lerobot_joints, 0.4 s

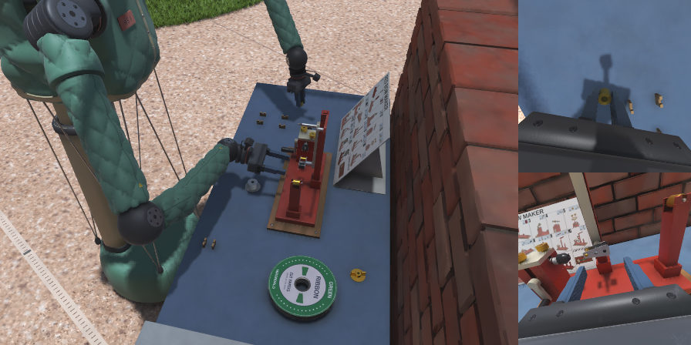R joints 38 36 -92 111 -47 -81 -77, 656 -61 125, 99 -1 -12, -1 -100 -1, 66. L joints 80 62 -122 107 62 -47 31, 649 410 68, 16 -3 -99, -46 -89 -4, 21. Torso joints 863. Base. Camera 801 -1126 1131, -15 70 -70, 98 22 0
{"right_j1.pos": 38.1, "right_j2.pos": 36.5, "right_j3.pos": -91.7, "right_j4.pos": 111.4, "right_j5.pos": -47.0, "right_j6.pos": -81.0, "right_j7.pos": -77.5, "right_grip.pos": 60, "left_j1.pos": 80.2, "left_j2.pos": 62.3, "left_j3.pos": -121.8, "left_j4.pos": 107.2, "left_j5.pos": 61.9, "left_j6.pos": -46.6, "left_j7.pos": 30.5, "left_grip.pos": 19, "t1.pos": 863.2, "forward.pos": 0.0, "left.pos": 0.0, "turn_left.pos": 0.0}

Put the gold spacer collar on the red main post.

{"right_j1.pos": 38.8, "right_j2.pos": 45.8, "right_j3.pos": -90.0, "right_j4.pos": 120.2, "right_j5.pos": -27.5, "right_j6.pos": -76.5, "right_j7.pos": -82.6, "right_grip.pos": 60, "left_j1.pos": 76.1, "left_j2.pos": 64.0, "left_j3.pos": -114.7, "left_j4.pos": 117.4, "left_j5.pos": 36.0, "left_j6.pos": -46.6, "left_j7.pos": 56.0, "left_grip.pos": 0, "t1.pos": 864.0, "forward.pos": 0.1, "left.pos": 0.1, "turn_left.pos": 0.0}
